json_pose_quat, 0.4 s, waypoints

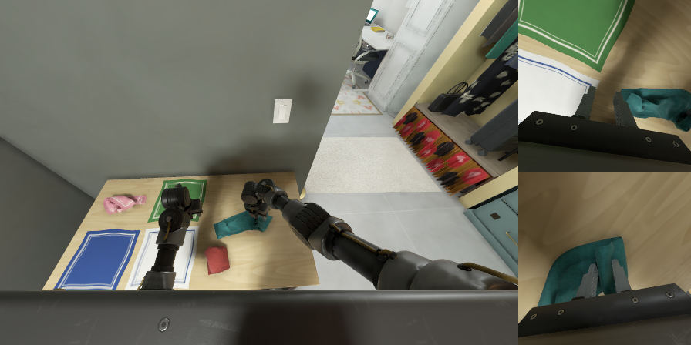R 477 -10 814, -10 -21 -97, -43 -87 24, 26. L 451 292 902, 14 3 -99, 22 -97 0, 33. Base. Head 0 52. Camera 126 2 1631, 61 0 -79, 0 -100 0
{"right": {"position": [0.477, -0.010, 0.814], "rotation": [0.116, 0.967, -0.225, -0.027], "gripper": 0.026}, "left": {"position": [0.451, 0.292, 0.902], "rotation": [0.007, -0.991, -0.113, -0.070], "gripper": 0.033}, "base": [0.000, 0.000, 0.000], "head": [0.000, 0.909]}

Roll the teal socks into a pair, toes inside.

{"right": {"position": [0.491, 0.020, 0.814], "rotation": [0.043, 0.973, -0.225, -0.007], "gripper": 0.030}, "left": {"position": [0.450, 0.291, 0.903]}}
